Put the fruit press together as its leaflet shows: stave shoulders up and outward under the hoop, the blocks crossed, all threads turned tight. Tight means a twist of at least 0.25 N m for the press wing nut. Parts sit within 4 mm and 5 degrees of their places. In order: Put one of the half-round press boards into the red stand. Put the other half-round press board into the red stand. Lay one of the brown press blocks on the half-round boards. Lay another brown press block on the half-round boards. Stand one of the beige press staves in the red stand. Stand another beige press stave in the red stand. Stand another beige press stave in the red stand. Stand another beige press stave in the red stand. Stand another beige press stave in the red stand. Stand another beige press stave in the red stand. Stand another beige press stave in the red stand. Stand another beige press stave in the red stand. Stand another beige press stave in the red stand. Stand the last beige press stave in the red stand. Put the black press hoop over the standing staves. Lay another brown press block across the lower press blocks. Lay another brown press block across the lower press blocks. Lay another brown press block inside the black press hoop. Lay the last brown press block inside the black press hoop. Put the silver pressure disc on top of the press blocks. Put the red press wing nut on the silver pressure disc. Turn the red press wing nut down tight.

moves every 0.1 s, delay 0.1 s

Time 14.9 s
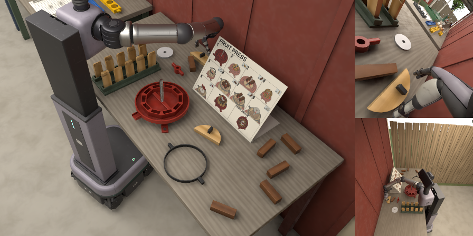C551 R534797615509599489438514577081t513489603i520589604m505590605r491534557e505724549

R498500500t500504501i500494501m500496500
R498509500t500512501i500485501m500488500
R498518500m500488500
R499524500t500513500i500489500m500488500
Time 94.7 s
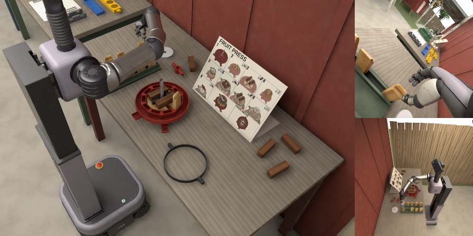C551 R453776612500600499441500580030t512518605i520560606m506561605r492534555e475723521

hold
hold
hold
hold
hold
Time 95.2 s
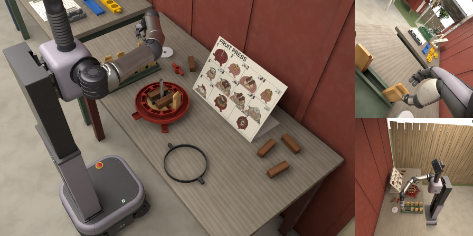C551 R453779613500600500441500581030t512518605i520560606m506561605r492534555e474725522

R500500499
R500500498
hold
hold
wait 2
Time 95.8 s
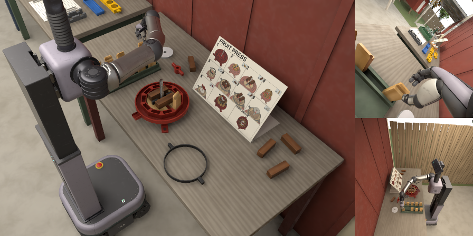C551 R454779612500600500441500581030t512518605i520560606m506561605r492534555e474725522

R499507500t501501500i500499500m500499500
R499515499
R499521499
R499523499
R499520499500501500500
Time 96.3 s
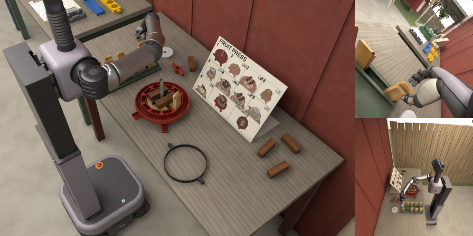C551 R453784612500600500441500581028t513519605i520560606m506560605r492534555e474728522

R499517499
R499510499
hold
hold
